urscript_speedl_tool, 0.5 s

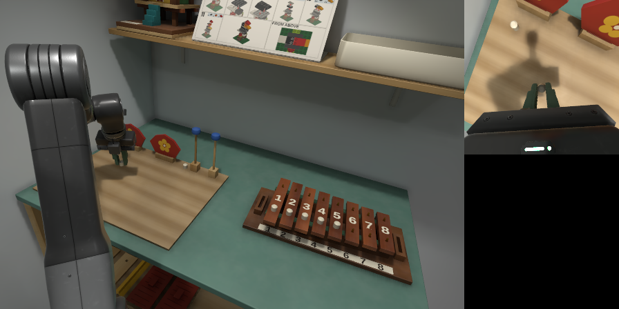R -331 543 809, -4 97 25, 99 1 12, 16. Base. Camera 606, 5 51 86, 100 -9 0

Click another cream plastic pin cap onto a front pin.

speedl(in_tool([-0.101, 0.214, -0.057, -0.04, -0.02, 0.15]), a=5)
rq_move(255)
set_base([0.000, 0.000, 0.000])
